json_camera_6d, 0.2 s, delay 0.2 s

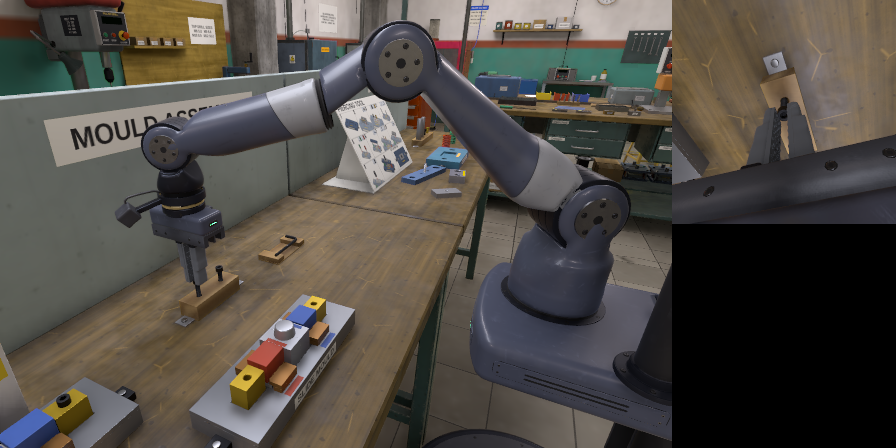R -237 87 667, 0 91 41, -89 -18 41, 10. Base. Camera 423, 1 -91 -41
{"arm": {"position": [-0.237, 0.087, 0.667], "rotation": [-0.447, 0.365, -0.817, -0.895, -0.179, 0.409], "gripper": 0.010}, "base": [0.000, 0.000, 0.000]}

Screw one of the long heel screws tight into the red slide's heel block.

{"arm": {"position": [-0.238, 0.059, 0.654], "rotation": [-0.447, 0.364, -0.817, -0.895, -0.179, 0.409], "gripper": 0.000}, "base": [0.000, 0.000, 0.000]}
